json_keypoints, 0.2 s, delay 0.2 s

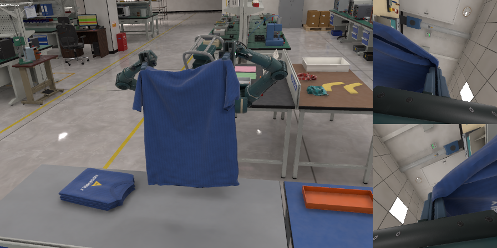R 540 -213 1522, 99 15 -5, -7 15 -99, 3. L 548 147 1569, 99 -14 -3, 2 -1 100, 2. Base. Camera 1876 243 1875, -89 -18 -41, -18 98 -4
{"right": {"points": [422.0, -231.9, 1528.1, 541.2, -215.0, 1533.5, 539.6, -211.7, 1511.3]}, "left": {"points": [429.4, 163.8, 1571.6, 548.4, 147.0, 1579.7, 547.9, 147.2, 1557.3]}, "base": [0.0, 0.0, 0.000]}

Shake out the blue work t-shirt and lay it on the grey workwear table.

{"right": {"points": [421.9, -215.6, 1568.0, 541.0, -198.3, 1573.1, 540.1, -198.1, 1553.1]}, "left": {"points": [422.1, 191.3, 1574.4, 541.2, 175.1, 1580.9, 540.7, 175.3, 1560.9]}, "base": [-0.2, 0.0, 0.000]}
